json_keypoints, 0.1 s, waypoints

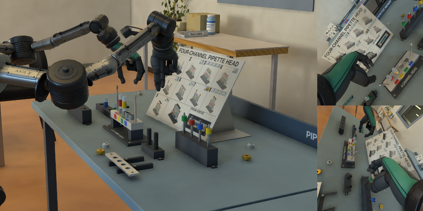R 612 -211 219, 1 1 -100, 49 87 1, 33, tips 15 23 124, 24 71 125, 6 71 125, -10 40 66, -22 39 60. L 632 77 180, 0 1 -100, -94 35 1, 28, tips 15 -25 124, 24 -68 126, 6 -68 125, -9 -41 66, -22 -39 59. Base. Camera -50 -1624 548, 41 88 -24, 91 -42 0
{"right": {"points": [611.4, -211.3, 339.3, 599.2, -233.5, 219.1, 625.1, -187.6, 219.6], "thumb": [15.1, 23.1, 124.1], "index": [23.6, 71.0, 125.4], "middle": [6.0, 70.8, 125.3], "ring": [-9.9, 40.3, 66.2], "little": [-21.5, 39.2, 60.0]}, "left": {"points": [632.8, 75.4, 300.3, 609.9, 85.5, 180.5, 654.9, 68.4, 180.1], "thumb": [15.0, -25.0, 124.4], "index": [24.2, -68.0, 125.7], "middle": [6.0, -68.2, 125.4], "ring": [-9.5, -40.6, 65.7], "little": [-21.6, -39.5, 59.2]}, "base": [0.0, 0.0, 0.000]}

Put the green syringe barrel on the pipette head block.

{"right": {"points": [610.1, -211.8, 339.7, 598.9, -233.8, 219.3, 624.7, -187.5, 220.1], "thumb": [14.4, 22.9, 124.1], "index": [23.8, 70.3, 125.6], "middle": [6.0, 71.0, 125.4], "ring": [-10.7, 40.4, 66.2], "little": [-20.6, 38.6, 59.4]}, "left": {"points": [644.0, 126.0, 280.3, 621.5, 133.4, 160.2, 667.6, 119.6, 160.4], "thumb": [15.1, -24.6, 124.4], "index": [24.2, -68.6, 125.7], "middle": [5.9, -67.8, 125.4], "ring": [-9.5, -40.6, 65.8], "little": [-21.4, -39.5, 59.3]}, "base": [0.1, 0.2, -0.001]}
